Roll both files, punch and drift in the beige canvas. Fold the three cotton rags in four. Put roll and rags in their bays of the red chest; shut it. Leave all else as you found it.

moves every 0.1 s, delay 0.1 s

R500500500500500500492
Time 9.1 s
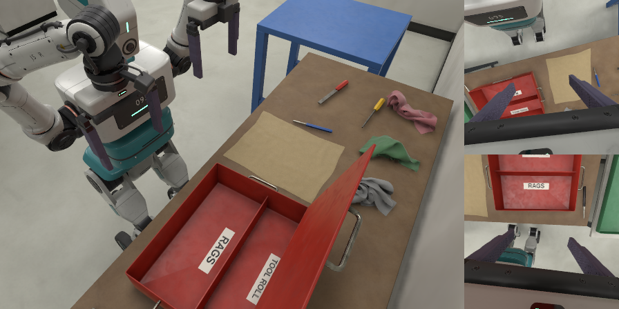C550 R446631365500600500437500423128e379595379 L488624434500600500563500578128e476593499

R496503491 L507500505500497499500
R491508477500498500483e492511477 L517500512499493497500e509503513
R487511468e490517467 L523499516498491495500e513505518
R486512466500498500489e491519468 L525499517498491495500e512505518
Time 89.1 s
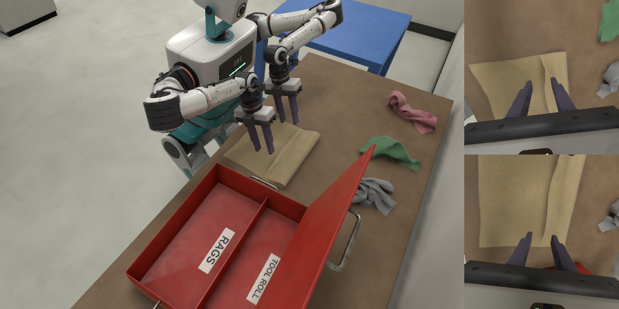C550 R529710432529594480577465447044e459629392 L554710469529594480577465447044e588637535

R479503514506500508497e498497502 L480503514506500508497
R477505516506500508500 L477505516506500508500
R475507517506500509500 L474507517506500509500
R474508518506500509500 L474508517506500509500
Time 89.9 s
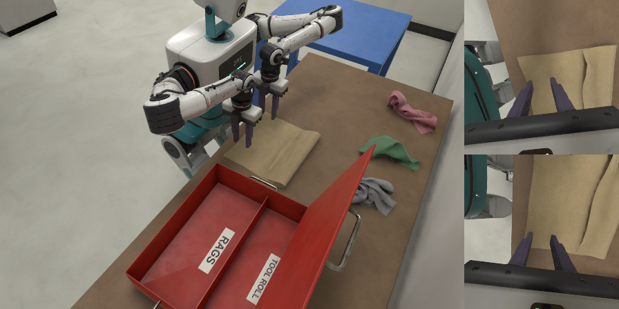C550 R508715446503600498582497443041e459631392 L534715483504600498582496443041e589642533

R493510505501500502500 L494510505502500502500
R495510503e504499501 L495510504
R497509502 L497508502
L498504501
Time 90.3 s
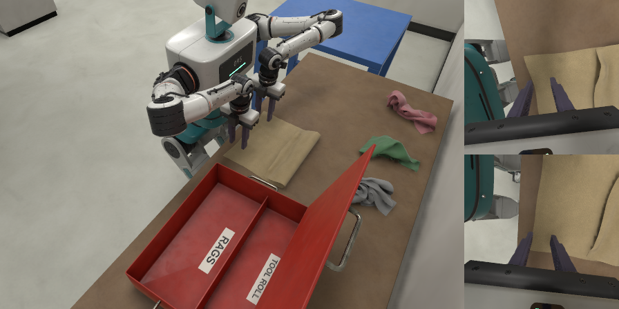C550 R505720448500600500582500443041e460632391 L531720485500600501582500443041e589645531

hold
R500500500 L500501500
hold
R500501500
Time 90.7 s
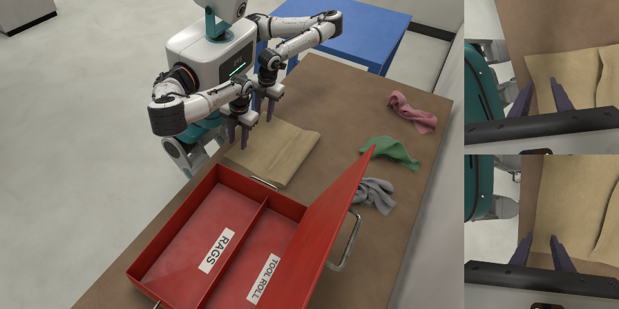C550 R505720448500600500582500443041e461632391 L531720485500600501582500443041e589646531

R500505500 L500504500
R500509500 L500509500
R501512500 L500512500e500503498
R501513500 L500513500
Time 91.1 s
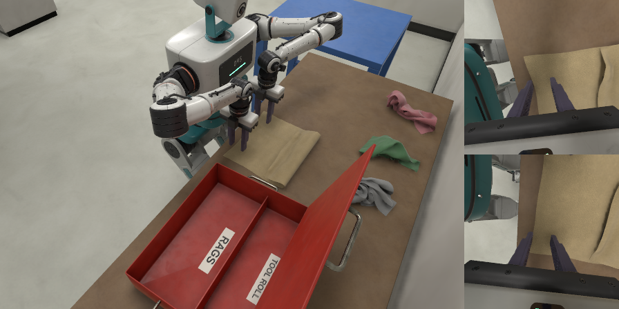C550 R505723448500600500582500443041e462633391 L531723485500600501582500443041e589647531

R501511499 L500511500
R500509499 L500509500
R500505500 L500505500
R500502501500500500497 L500502500
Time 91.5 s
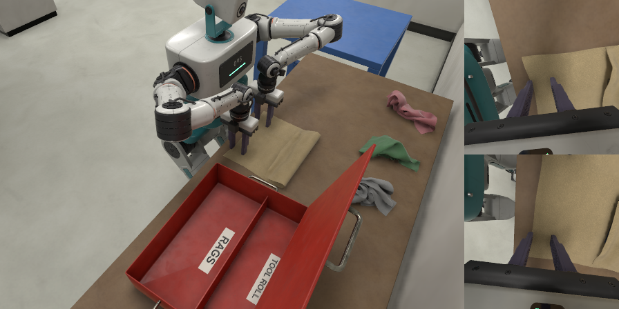C550 R505727448500600500582500443041e464636390 L531727485500600501582500443041e590649530

R500502500 L500502500500500500497
hold
hold
hold
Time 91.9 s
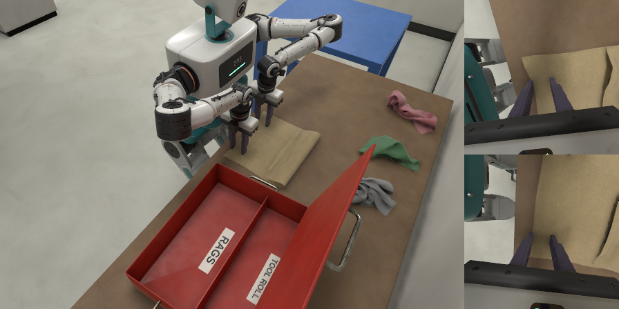C550 R505727448500600500582500443039e464636390 L531727485500600501582500443038e590649530

hold
hold
R500502500500500500496 L501502500500500500496
hold
hold
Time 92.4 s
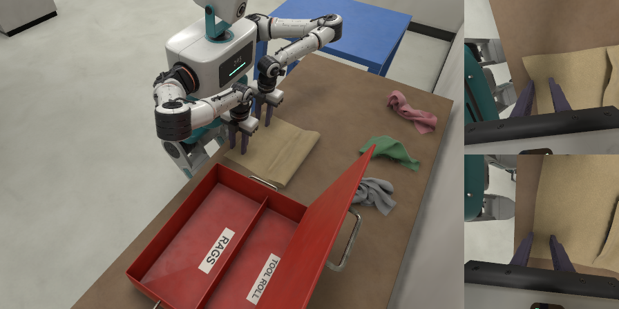C550 R505727448500600500582500443039e464636390 L531727485500600501582500443034e590649530

hold
hold
hold
R500502500500500500494 L501502499500500500495
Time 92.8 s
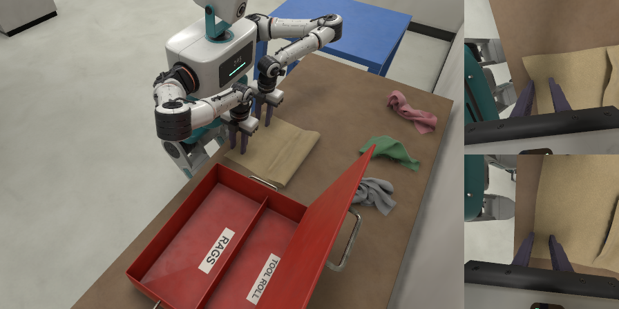C550 R505727448500600500582500443035e464636390 L531727485500600501582500443034e590649530

R501502499 L502502499
R502502498500500500495 L503502498500499500490
R502502498 L503502498
R502502498500500500495 L503502499500500499490
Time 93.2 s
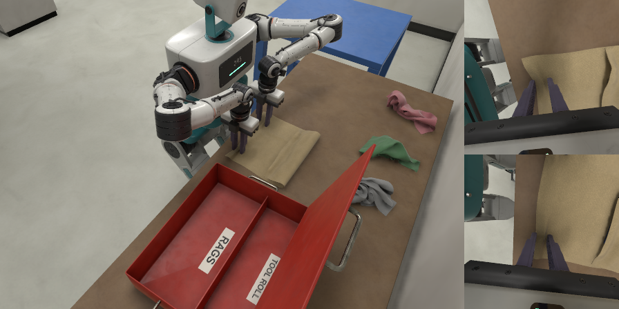C550 R506727448500600500582500443024e464636390 L531727485500600501582501443025e590649530

R503502498 L503502499
R503502498500500500495 L503502499500500500496
R503502498 L503502498
R503502498500500500494 L503502498500500500494
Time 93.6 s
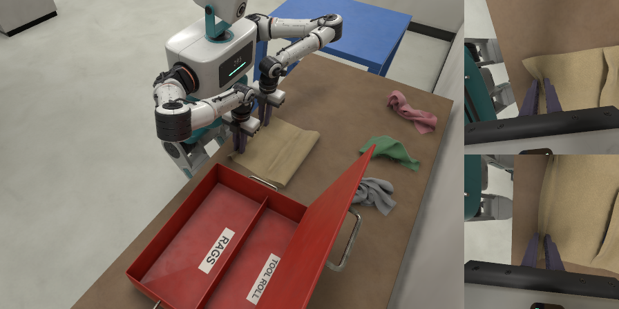C550 R507727447500600500582501443015e464636390 L532727484500600500582500443015e590649530

R502502498 L503502498
R502502498 L503502499
R503502497 L504502498
R504502497 L504502498
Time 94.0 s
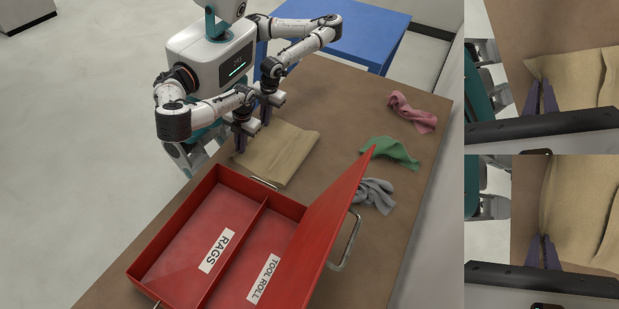C550 R508727447500600501582501443008e464636390 L533727484500600500582500443008e590649531

R504502497 L504502498
R503502497 L504502498
hold
hold
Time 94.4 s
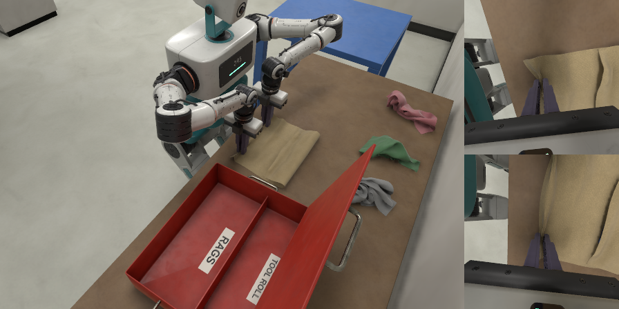C550 R509727446500600501582501443008e464636390 L534727483500600500582500443008e590649531

hold
hold
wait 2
R502496498500500501500 L503496498501500501500
R504489497501500502500 L505489497
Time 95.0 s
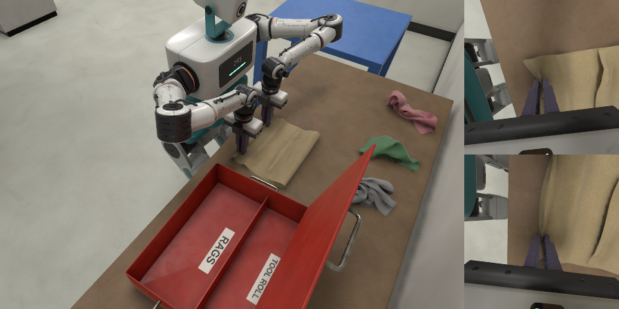C550 R509727446500600501582501443008e464636390 L534727483500600500582500443008e590649531

R505483497502500502500 L506483497501500502495
R505480496502500502500e494493502 L506480496502500503500
R506480495501500502500e497491504 L507480495502500503500
R508480495501500503500 L508479495502500502500
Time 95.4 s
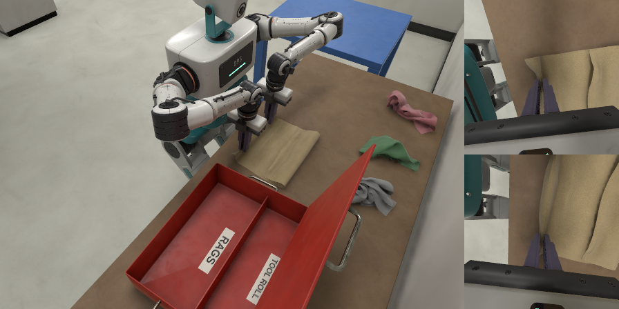C550 R511721445497600503582505443008e462635390 L536721481496600503582505443008e591648534

R509479494502500504500 L510479494502500502500
R511478492503500504500 L511479492502500503500
R513478490502500504500 L514478491503500504500
R516478489502500503500 L516478489503500504490e498494499
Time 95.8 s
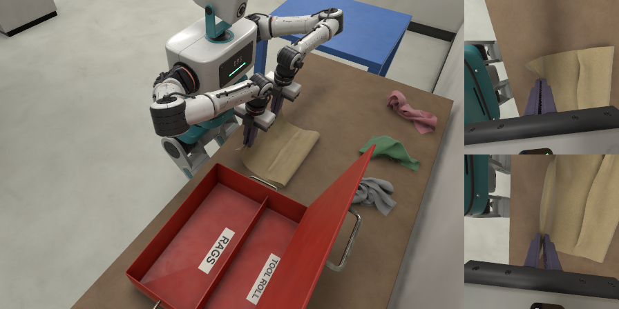C550 R515711442492599506582511444008e462632391 L541711478492600505582510444003e591645535

R517480488502500503500 L518480488503500503500e497493497
R518483487502500504500 L518482488502500502500
R520485486502500503500 L519484487502500502500
R521486486e512496506 L521487486
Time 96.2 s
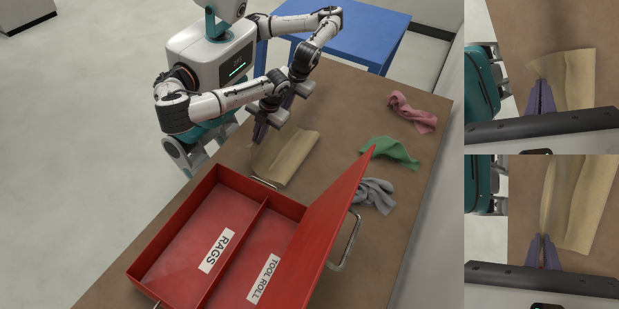C550 R521703437487599510581516444008e466631393 L547703474487599509581516444003e590643534

R522488485500500501500e513495507 L522488484501500501500
R523490484500500501500e516498506 L523489484
R523493484500500501500e516501505 L523492485500500501500
R522495485500500501500e516502506 L522496485501500501500
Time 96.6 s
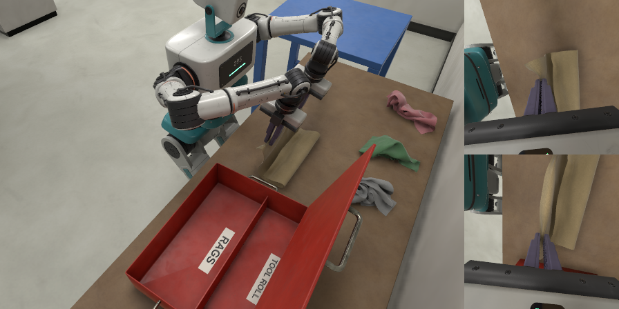C550 R532696430484598512581520444008e473630395 L558696467484598512581520444003e588642530

R521499485e514503505 L521500486
R520502485499500499500e513503504 L521502486499500499500
R520505486e512504504 L521504486498500498500
R520506486499500498500e513505504 L520506486499500498500
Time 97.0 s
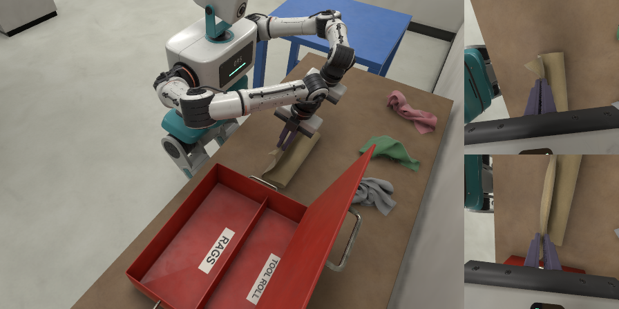C550 R541695423483598512581521445008e480632398 L567695460483598512580521444003e586643525

R519507486e512505504 L519507487
R517507488 L517507488499500499500
R514506490499500499500 L514506490499500498500
R511505492498500498500 L511505493
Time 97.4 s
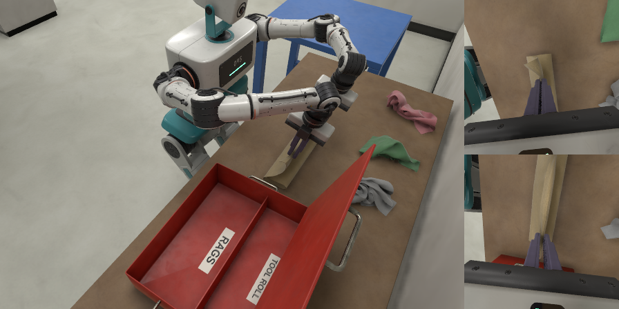C550 R550698417484598512581520444008e486634400 L576698454485598511581519444003e584645521

R506502496 L506503496
hold
R500500500
hold
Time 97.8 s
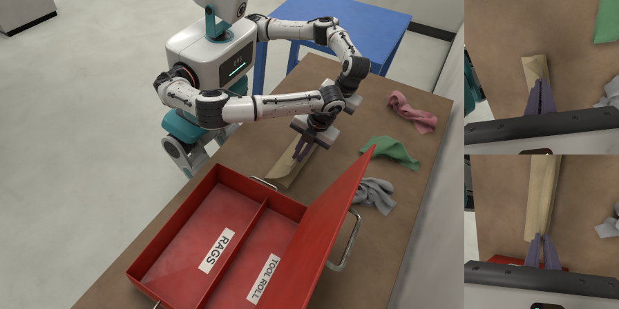C550 R553699415486598510581517444008e488635400 L579700452486598511581518444003e583645519

hold
hold
R504500497499500499500 L504500497499500499500
R508501494498500498500 L509500494498500497500
